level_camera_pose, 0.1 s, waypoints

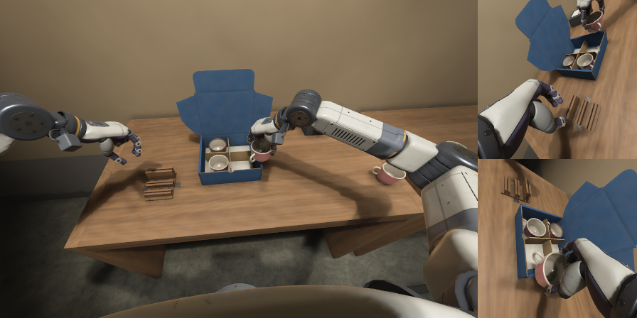R 79 445 434, 7 100 7, -83 2 55, 48, tips 15 3 124, 15 88 126, 6 45 63, -10 42 56, -22 41 51. L -324 385 341, 0 100 0, -56 0 -83, 26, tips 15 -26 125, 24 -67 125, 6 -67 126, -10 -40 66, -22 -39 60. Base. Camera 1377, 0 76 65, 100 0 0
R520611358507600507417502555048t500500500i500500500m500500500r500500500l500500500 L419596335500600500444500417026t500500500i500500500m500500500r500500500l500500500 B500500500

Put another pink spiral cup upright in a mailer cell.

R507612361505600507418500557034t500516500i501484500l501499500 Li500500499
